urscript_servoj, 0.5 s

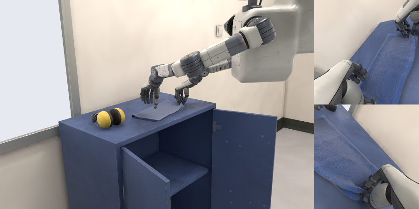R joints -43 39 16 117 13 -44 44, 296 -380 920, 6 -1 -100, 91 -41 6, 3, tips 15 37 125, 20 54 126, 4 55 125, -13 53 123, -29 53 110. L joints 65 1 -92 63 72 -34 -7, 458 -175 983, 5 -10 -99, -35 93 -11, 48, tips 14 -15 124, 21 -79 125, 4 -78 125, -13 -79 122, -27 -81 110. Torso joints 743. Camera 473 1379 1435, -2 -96 -28, -100 3 -3
servoj([-0.7534, 0.6773, 0.2805, 2.0387, 0.2347, -0.7654, 0.7637]) # right
rq_move(248) # right
set_thumb([0.015, 0.037, 0.125]) # right
set_index([0.020, 0.054, 0.126]) # right
set_middle([0.004, 0.055, 0.125]) # right
set_ring([-0.013, 0.053, 0.123]) # right
set_little([-0.029, 0.053, 0.110]) # right
servoj([1.1348, 0.0130, -1.5982, 1.1058, 1.2627, -0.5990, -0.1183]) # left
rq_move(126) # left
set_thumb([0.014, -0.015, 0.124]) # left
set_index([0.021, -0.079, 0.125]) # left
set_middle([0.004, -0.078, 0.125]) # left
set_ring([-0.013, -0.079, 0.122]) # left
set_little([-0.027, -0.081, 0.110]) # left
set_torso([0.743])

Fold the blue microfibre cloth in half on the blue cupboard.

servoj([-0.7785, 0.6568, 0.2852, 2.0525, 0.2174, -0.7563, 0.7633]) # right
rq_move(126) # right
set_thumb([0.015, 0.016, 0.124]) # right
set_index([0.021, 0.080, 0.124]) # right
set_middle([0.004, 0.081, 0.125]) # right
set_ring([-0.012, 0.074, 0.121]) # right
set_little([-0.028, 0.076, 0.110]) # right
servoj([1.1349, 0.0123, -1.5979, 1.1045, 1.2637, -0.5993, -0.1195]) # left
set_thumb([0.015, -0.015, 0.124]) # left
set_middle([0.004, -0.079, 0.126]) # left
set_little([-0.027, -0.080, 0.110]) # left
